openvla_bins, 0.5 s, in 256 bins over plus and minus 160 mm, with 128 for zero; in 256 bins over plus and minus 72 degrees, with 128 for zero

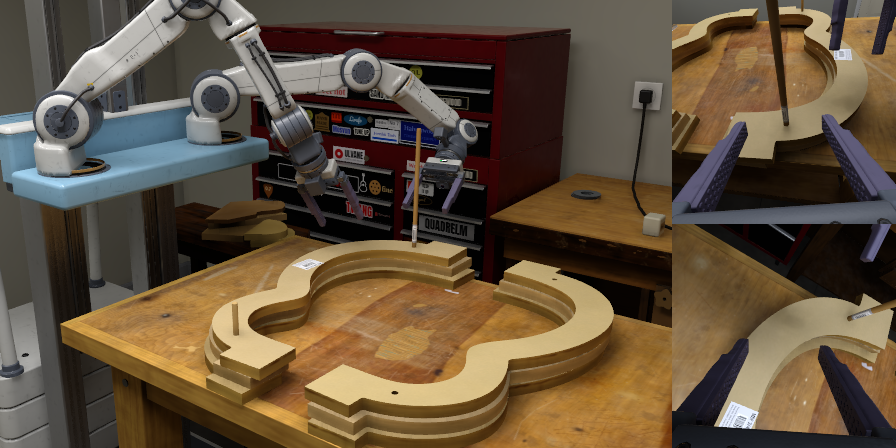R 8 -15 1591, 38 70 60, 91 -16 -38, 75. L 198 -42 1667, -40 69 -60, -89 -14 44, 80. Camera 1449, 0 -96 -30

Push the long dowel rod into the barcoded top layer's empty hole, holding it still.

120 106 113 128 128 128 255 139 109 144 128 128 128 255
